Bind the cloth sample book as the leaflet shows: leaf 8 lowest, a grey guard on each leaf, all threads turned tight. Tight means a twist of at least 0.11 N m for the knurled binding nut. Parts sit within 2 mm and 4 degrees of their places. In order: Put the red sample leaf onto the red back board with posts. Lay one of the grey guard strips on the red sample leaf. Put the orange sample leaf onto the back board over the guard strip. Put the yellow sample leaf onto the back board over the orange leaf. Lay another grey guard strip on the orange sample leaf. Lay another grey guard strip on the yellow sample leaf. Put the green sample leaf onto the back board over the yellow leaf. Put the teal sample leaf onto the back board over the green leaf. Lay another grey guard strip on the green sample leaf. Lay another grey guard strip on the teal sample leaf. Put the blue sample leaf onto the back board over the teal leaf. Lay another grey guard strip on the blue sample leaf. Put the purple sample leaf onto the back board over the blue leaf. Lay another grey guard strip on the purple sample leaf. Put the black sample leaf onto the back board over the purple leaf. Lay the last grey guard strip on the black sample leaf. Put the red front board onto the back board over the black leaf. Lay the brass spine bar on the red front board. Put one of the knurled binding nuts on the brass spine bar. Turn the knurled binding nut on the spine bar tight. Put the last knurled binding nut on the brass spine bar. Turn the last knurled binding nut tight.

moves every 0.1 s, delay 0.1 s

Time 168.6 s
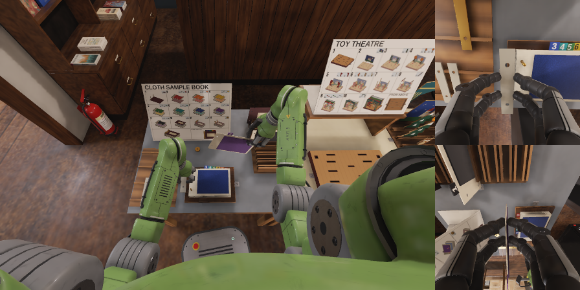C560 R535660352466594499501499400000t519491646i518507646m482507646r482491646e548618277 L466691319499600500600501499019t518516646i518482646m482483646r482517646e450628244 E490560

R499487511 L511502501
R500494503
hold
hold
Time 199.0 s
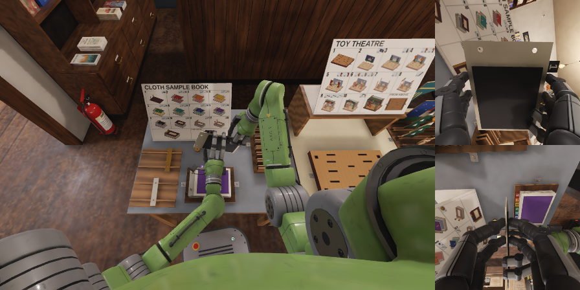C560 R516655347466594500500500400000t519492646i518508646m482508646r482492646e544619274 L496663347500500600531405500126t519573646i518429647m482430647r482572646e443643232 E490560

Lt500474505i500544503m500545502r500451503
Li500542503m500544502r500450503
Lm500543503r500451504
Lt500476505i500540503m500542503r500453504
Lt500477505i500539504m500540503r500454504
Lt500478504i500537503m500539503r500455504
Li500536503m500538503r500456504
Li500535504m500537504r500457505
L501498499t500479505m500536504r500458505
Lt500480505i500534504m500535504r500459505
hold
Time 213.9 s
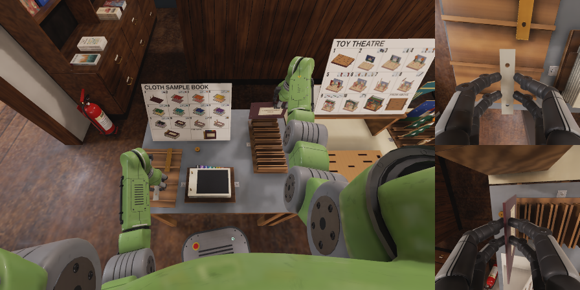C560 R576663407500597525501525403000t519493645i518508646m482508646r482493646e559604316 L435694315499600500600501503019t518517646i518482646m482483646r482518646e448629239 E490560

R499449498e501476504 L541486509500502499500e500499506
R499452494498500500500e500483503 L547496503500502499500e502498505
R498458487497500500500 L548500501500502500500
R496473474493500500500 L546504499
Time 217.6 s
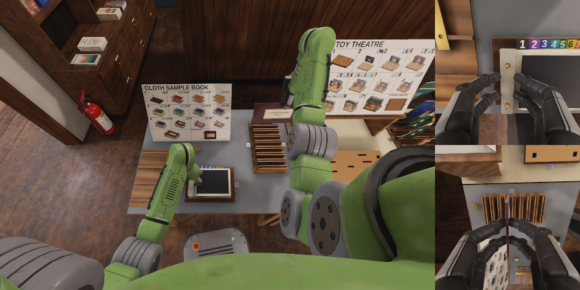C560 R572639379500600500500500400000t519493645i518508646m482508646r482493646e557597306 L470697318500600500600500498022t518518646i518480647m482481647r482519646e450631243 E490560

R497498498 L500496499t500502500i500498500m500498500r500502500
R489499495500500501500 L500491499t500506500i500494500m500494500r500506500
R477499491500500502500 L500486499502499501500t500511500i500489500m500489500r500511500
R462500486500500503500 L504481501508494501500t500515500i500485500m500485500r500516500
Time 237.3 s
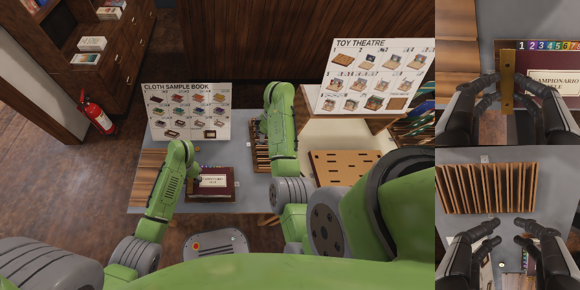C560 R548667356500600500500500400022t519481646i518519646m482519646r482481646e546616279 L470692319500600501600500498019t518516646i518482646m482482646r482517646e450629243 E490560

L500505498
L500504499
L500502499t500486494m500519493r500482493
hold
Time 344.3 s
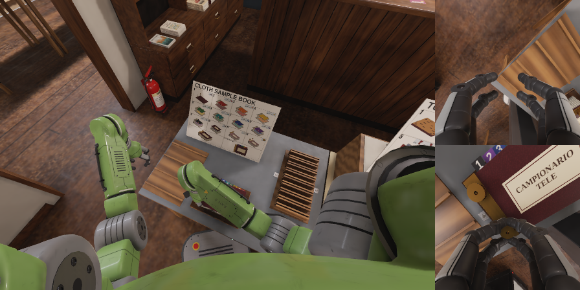C560 R481694299500600500534500406000t518494646i518505647m482506647r482495647e544638255 L416675331500600501595500531034t518525647i518475647m482475647r482525646e441624258 E490560

R500499499500563500500
R500499499500563500500
R501499499500563500500
R501499499500563500500
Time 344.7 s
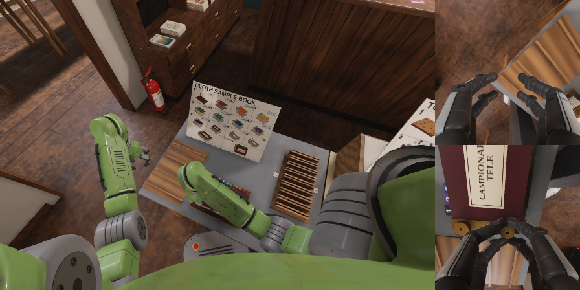C560 R481694299500600500448500414000t519494646i518505647m482506647r482495647e544640255 L416675331500600501595500531034t518525647i518475647m482475647r482525646e441624258 E490560

R500499499500563500500
R500499499500563500500
R501499499500563500500
R501499499500563500500
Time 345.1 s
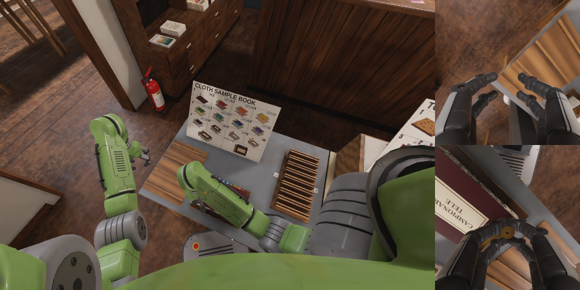C560 R481694299500600500401500486000t519494646i518505647m482506647r482495647e543641255 L416675331500600501595500531034t518525647i518475647m482475647r482525646e441624258 E490560

R501499499500563501500
R500499499500564501500
R501499499500563500500
R501499499500563500500
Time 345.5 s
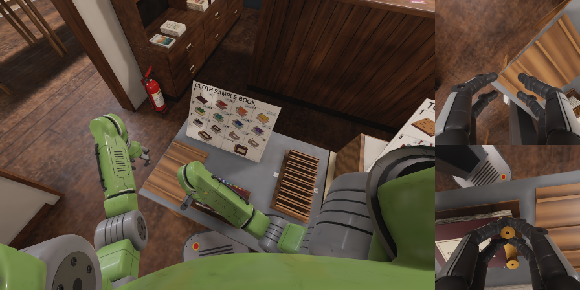C560 R481694299500600500427500569000t519494646i518505647m482506647r482495647e543642255 L416675331500600501595500531034t518525647i518475647m482475647r482525646e441624258 E490560

R500499499500550500500
R500499499500526500500
R501499499500508500500
Rt500510496i500485493m500485493r500515493
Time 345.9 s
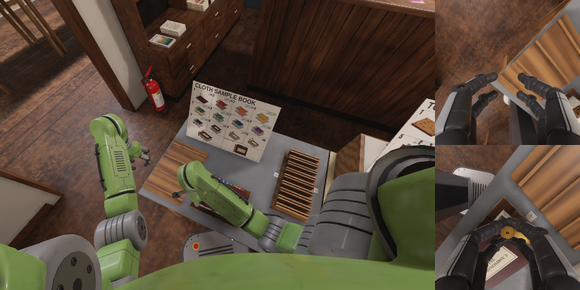C560 R481694299500600500465500594000t519494646i518505647m482506647r482495647e543642256 L416675331500600501595500531034t518525647i518475647m482475647r482525646e441624258 E490560

hold
R501499499500498500500t500508496i500487493m500487494r500513493
R501499499500495500500t500502498i500496497m500495497r500504497
R500499499500482500500t500494499i500506499m500505499r500494499
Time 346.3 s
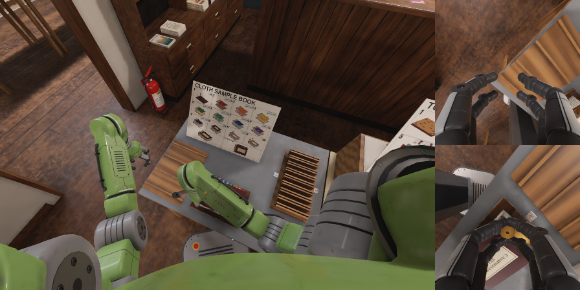C560 R481694299500600500462500593000t519494647i518505647m482506647r482495647e543642256 L416675331500600501595500531034t518525647i518475647m482475647r482525646e441624258 E490560

R500499499500462500500t500492500i500509500m500508500r500491500
R501499499500448500500i500508500
R501499499500442500500m500506501
R501500499500441500500m500502500
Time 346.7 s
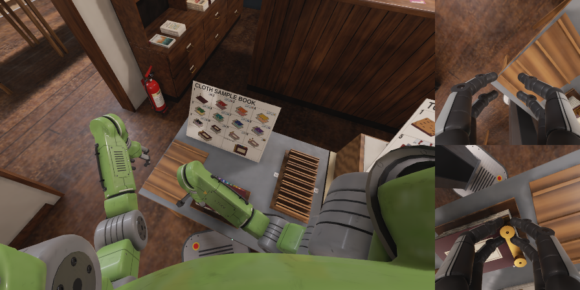C560 R481694299500600500414500551012t519486646i518514647m482514647r482486647e543642256 L416675331500600501595500531034t518525647i518475647m482475647r482525646e441624258 E490560

R500500500500441500500
R501500500500441500500
R501499499500441500500
R501499499500441500500
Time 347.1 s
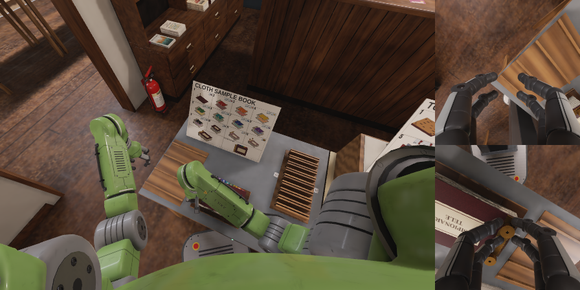C560 R481694299500600500404500471013t519486647i518514647m482514647r482486647e543641255 L416675331500600501595500531034t518525647i518475647m482475647r482525646e441624258 E490560

R500500499500441500500
R501500499500441500500
R500499500500441500500
R501499500500441500500
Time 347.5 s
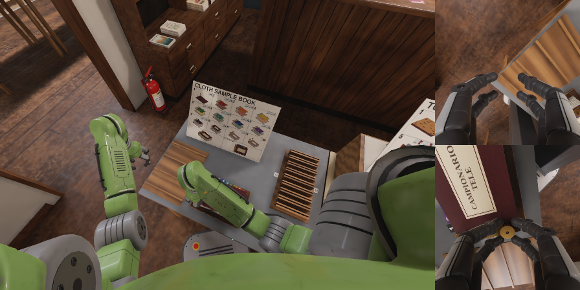C560 R480694300500600500458500409013t519486647i518514647m482514647r482486647e543639256 L416675331500600501595500531034t518525647i518475647m482475647r482525646e441624258 E490560

R501500499500441500500
R501500499500441500500
R500500499500441500500
R501499499500441500500
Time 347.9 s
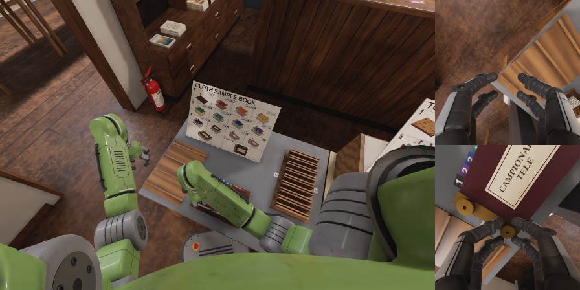C560 R481694299500600500539500408013t519486647i518514647m482514647r482486647e543638255 L416675331500600501595500531034t518525647i518475647m482475647r482525646e441624258 E490560

R501499499500441501500
R501500499500441501500
R500500499500441500500
R500499499501441500500
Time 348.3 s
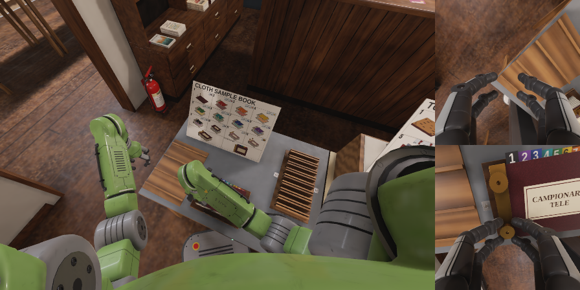C560 R480694299500600500594500467013t519486647i518515647m482514647r482486647e543636255 L416675331500600501595500531034t518525647i518475647m482475647r482525646e441624258 E490560

R501499499501441500500
R501499500500441500500
R501500499500441500500
R501500499500441500500
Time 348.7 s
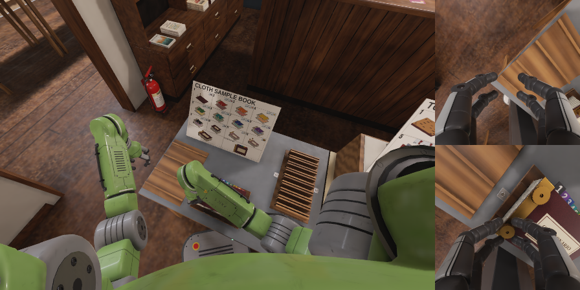C560 R481694299500600500588500548013t519486647i518515647m482514647r482486647e544635255 L416675331500600501595500531034t518525647i518475647m482475647r482525646e441624258 E490560

R500500499500441500500
R500499500500441500500
R500499499500441500500
R501499499500454500500
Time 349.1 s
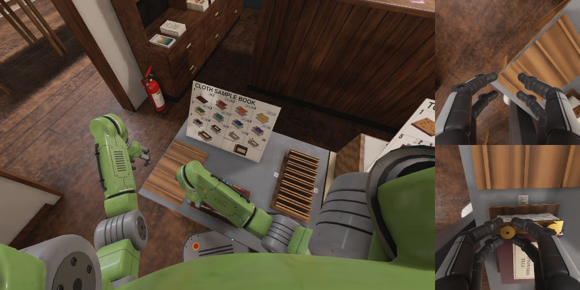C560 R480694299500600500523500597013t519486647i518515647m482514647r482486647e544632255 L416675331500600501595500531034t518525647i518475647m482475647r482525646e441624258 E490560

R501500499500476500500
hold
hold
hold
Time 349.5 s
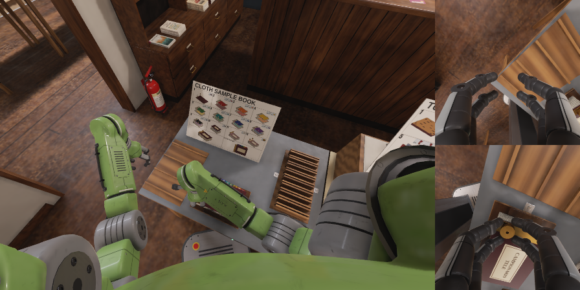C560 R480694299500600500502500600013t519486647i518515647m482514647r482486647e544632255 L416675331500600501595500531034t518525647i518475647m482475647r482525646e441624258 E490560

R501500499500501500500t500505500i500495500m500495500r500506500
R501500499500502500500
R501500499500504500500t500505500i500495500m500495500r500506500
R500500499500505500500t500505500i500495500m500495500r500506500
R500500499500506500500t500505500i500495500m500495500r500505500
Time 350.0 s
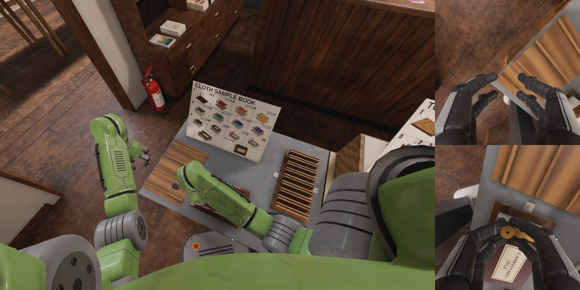C560 R481694299500600500507500600001t519492647i518509647m482509647r482492647e544632255 L416675331500600501595500531034t518525647i518475647m482475647r482525646e441624258 E490560

R501499499500510501500t500504500i500495500m500495500
R501499500500529501500t500505498i500491497m500492497r500510496
R501500500500549500500t500511495i500483492m500484492r500518491
R500500499500560500500t500513494i500482491m500481491r500519490
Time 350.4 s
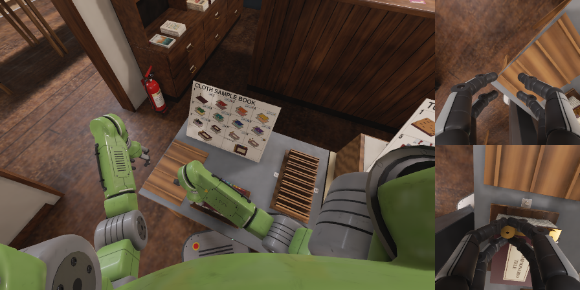C560 R481694300500600500544500590000t519494647i518506647m482506647r482495647e544633255 L416675331500600501595500531034t518525647i518475647m482475647r482525646e441624258 E490560

R500499499500563500500t500515493i500480489m500479489r500521489
R500499499500563500500t499511494i500484491m500480490r500519490
R501499499500563500500t499510495i500486493m500482492r500516492
R500499499500563500500m500482491r500516491
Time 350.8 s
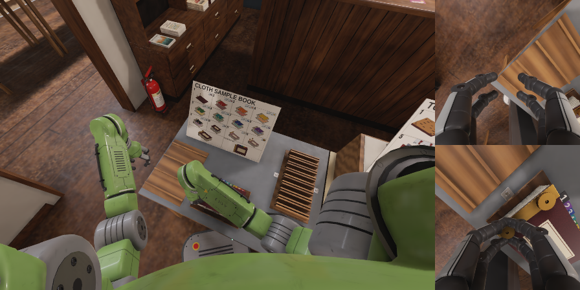C560 R481694299500600500597500523000t519496646i518504646m482506647r482496647e544635255 L416675331500600501595500531034t518525647i518475647m482475647r482525646e441624258 E490560

R500500499500563500500t500512494i500485492m500481491r500518491
R500499499500563500500i500484492m500480490r500519490
R500499499500563500500t500510495i500488493m500484492r500515492
R500500499500563500500i500487493
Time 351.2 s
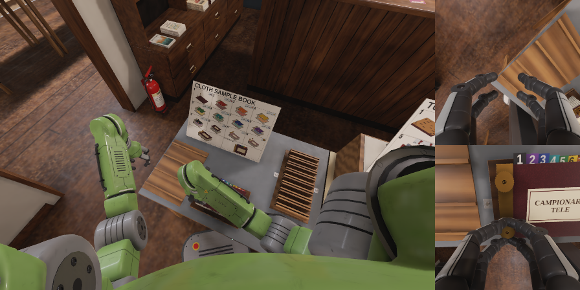C560 R480694299500600500579500438000t519496646i518503646m482506647r482496647e544637255 L416675331500600501595500531034t518525647i518475647m482475647r482525646e441624258 E490560

R501500499500563500500i500486493m500482492r500516492
R501499499500563500500t499511494i500485492m500481490r500518490
R500499500500563499500i500484492
R500500500500563499500t499512494
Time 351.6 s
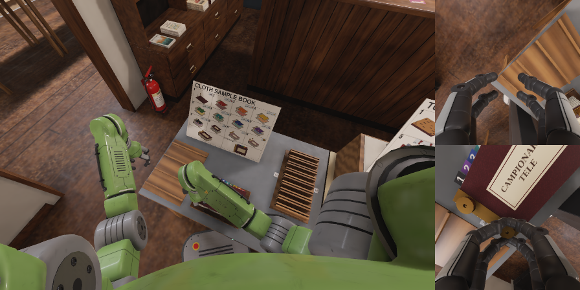C560 R481694299500600500502500400000t519496646i518503646m482506647r482496647e544639255 L416675331500600501595500531034t518525647i518475647m482475647r482525646e441624258 E490560

R501499500500564500500t500513493i500483491m500480489r500519489
R501499499500563500500
R501499499500563500500m500481490r500518490
R501499499500563500500i500482490
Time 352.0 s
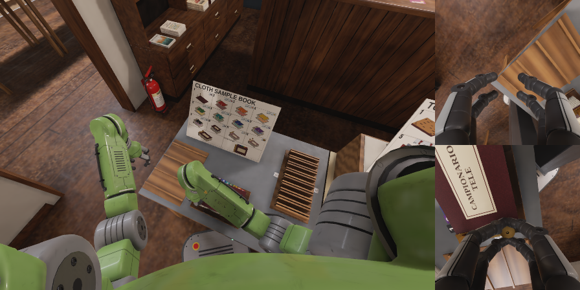C560 R481694299500600500423500436000t519495646i518503646m482505646r482498645e543640255 L416675331500600501595500531034t518525647i518475647m482475647r482525646e441624258 E490560

R501499499500563500500t499514493
R501500499500563500500t499511495i500488494m500485493r500512494
R501500499500563500500t499511495i500486493m500482491r500514493
R501500499500563500500t500512494i500486493r500515493
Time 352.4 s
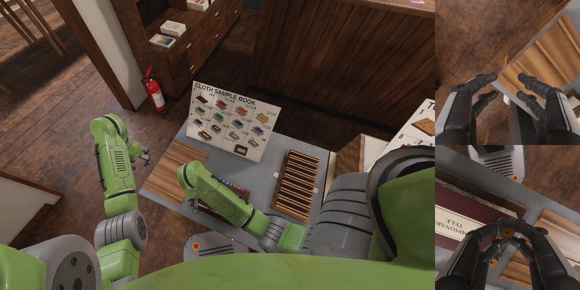C560 R480694300500600500402500519000t519495647i518503645m482507647r482499645e543641256 L416675331500600501595500531034t518525647i518475647m482475647r482525646e441624258 E490560

R501500499500564500500t500510495i500489495m500484492r500510495
R501500499500564500500t500509496i500492496m500485493r500509496
R501500499500559500500t499513494i500488494m500481491r500513494
R501500498500538500500t499511495i500490495m500483492r500509495
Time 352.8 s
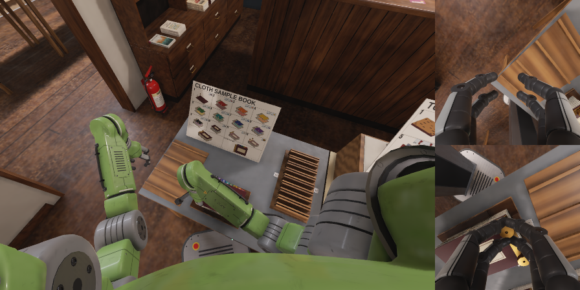C560 R480694300500600500452500588000t519494647i518501645m482509648r482501645e543642256 L416675331500600501595500531034t518525647i518475647m482475647r482525646e441624258 E490560

R501500498500516500500i500491496m500483492
Rm500482491
Rt500514493i500488494m500479490r500510494
Ri500488494
R501501498500498500500t500507495i500496497m500486493r500502498
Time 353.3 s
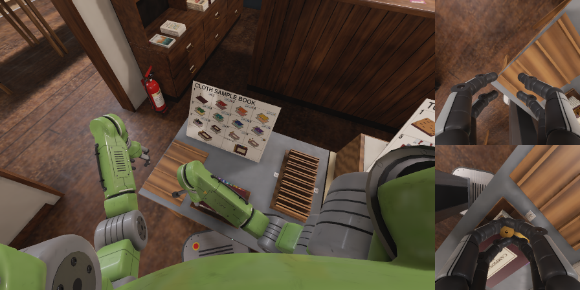C560 R480694300500600500465500594000t519492648i518502645m482510648r482501644e543642256 L416675331500600501595500531034t518525647i518475647m482475647r482525646e441624258 E490560

R501501498500496500500t499495498i500510500m500501497r500487501
R501501498500494500500t499486499i500520502m500512499r500477503
R501500498500491500500t500486499i500522502m500513499r500475503
R500499498500484501500t500490500i500518502r500477503
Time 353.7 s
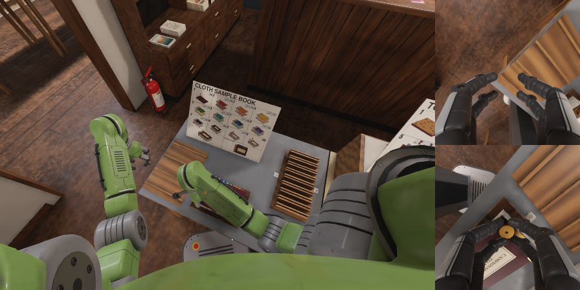C560 R481694299500600500457500590021t518480647i518517646m482518647r482483646e543642255 L416675331500600501595500531034t518525647i518475647m482475647r482525646e441624258 E490560

R500499499500475500500t500496500i500507501m500506500r500491501
R501499500500462500500r500499500
R501499500500450500500i500499500
R501499499500445500500
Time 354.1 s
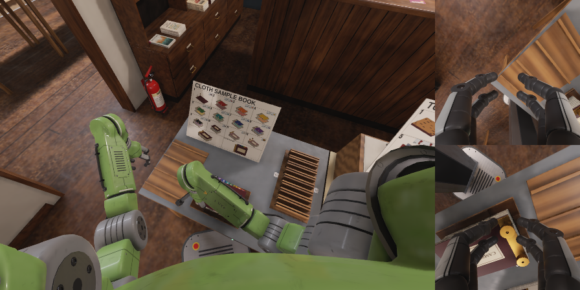C560 R481694300500600500419500558032t518476647i518524647m482524647r482475647e543642256 L416675331500600501595500531034t518525647i518475647m482475647r482525646e441624258 E490560

R501500499500444500500
R500499499500443500500r500501500
R500499499500444500500
R499500500500446500500
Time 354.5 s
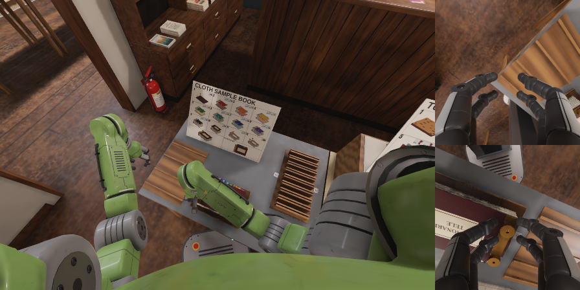C560 R480694299500600500401500483031t518476647i518524647m482524647r482476647e543641255 L416675331500600501595500531034t518525647i518475647m482475647r482525646e441624258 E490560

R497500502500450500500
R494500503500455500500
R492499504500460500500
R493499504500468500500
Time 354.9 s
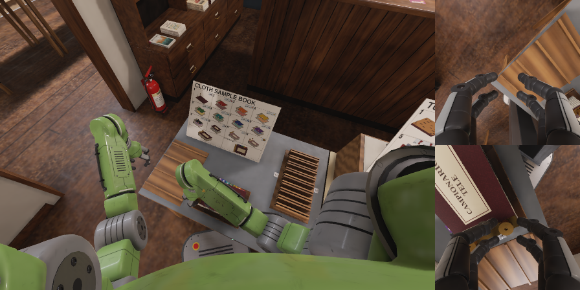C560 R478694301500600500432500426031t518476647i518524647m482524647r482476647e541640257 L416675331500600501595500531034t518525647i518475647m482475647r482525646e441624258 E490560

R495499503500477500500
R498500501501488500500
hold
R501499499500499501500
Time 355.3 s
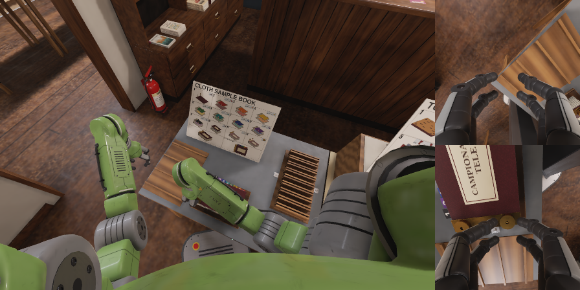C560 R477694302500600500450500414031t518476647i518524647m482524647r482476647e540640258 L416675331500600501595500531034t518525647i518475647m482475647r482525646e442624258 E490560

hold
R501499499500500500500
hold
R500500499
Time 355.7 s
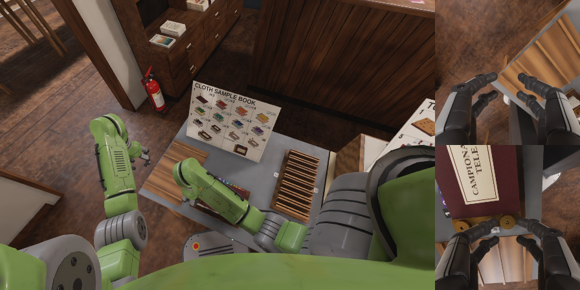C560 R477694302500600500450500413031t518476647i518524647m482524647r482476647e540640258 L416675331500600501595500531034t518525647i518475647m482475647r482525646e441624258 E490560

Rt500503500i500497500m500497500r500503500
Rt500505500i500495500m500495500r500505500
Rt500505500i500495500m500495500
Rt500505500i500495500m500495500r500505500
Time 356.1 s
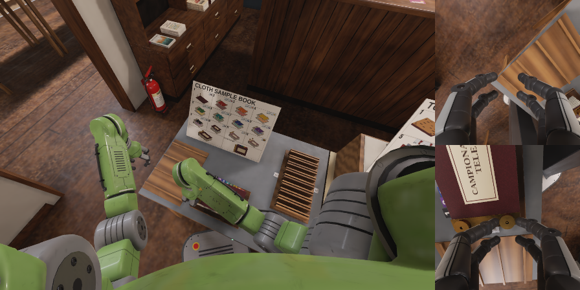C560 R477694302500600500450500413024t518480647i518520647m482520647r482480647e540640258 L416675331500600501595500531034t518525647i518475647m482475647r482525646e441624258 E490560

Rt500500499i500499500m500495500r500505500
Rt500499500m500495500r500505500
Rm500495500r500505500
Rm500495500r500505500
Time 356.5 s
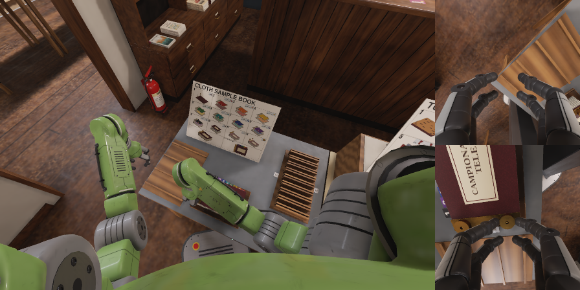C560 R477694302500600500450500413025t518479647i518520647m482514647r482486647e540640258 L416675331500600501595500531034t518525647i518475647m482475647r482525646e441624258 E490560

Rm500495500r500505500
Rm500495500r500505500
Rm500495500r500505500
Rm500495500r500505500
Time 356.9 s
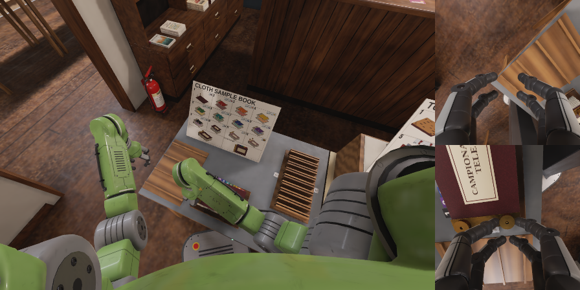C560 R477694302500600500450500413025t518479647i518520647m482509647r482491647e540640258 L416675331500600501595500531034t518525647i518475647m482475647r482525646e441624258 E490560

Rt500505498i500493497m500494497r500506497
Rt500515494i500479491m500482490r500518490
Rt500523489i500468484m500472481r500528481
Rt500524488i500465481m500469479r500530479
Rt500524489i500466482m500470480r500530480
R500499500500502500500
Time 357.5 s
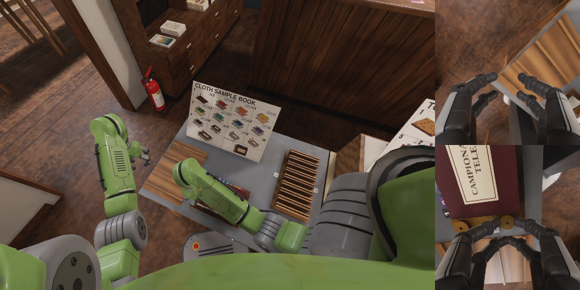C560 R477694302500600500450500414019t519482646i518518646m482505645r482495645e540640258 L416675331500600501595500531034t518525647i518475647m482475647r482525646e441624258 E490560

R500499500500504500500r500529481
hold
hold
hold
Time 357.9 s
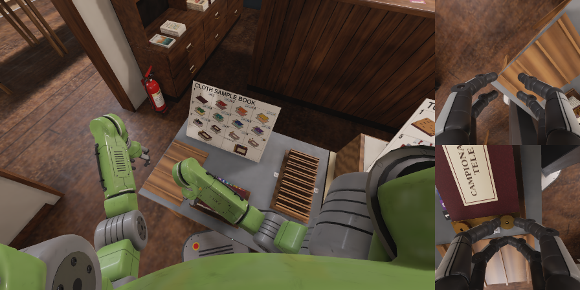C560 R477694302500600500447500415019t519482646i518517646m482505645r482495645e539640258 L416675331500600501595500531034t518525647i518475647m482475647r482525646e441624258 E490560

hold
R500499500500504500500
R501499501500511500500
R501499501500513500500
R501499501500508500500
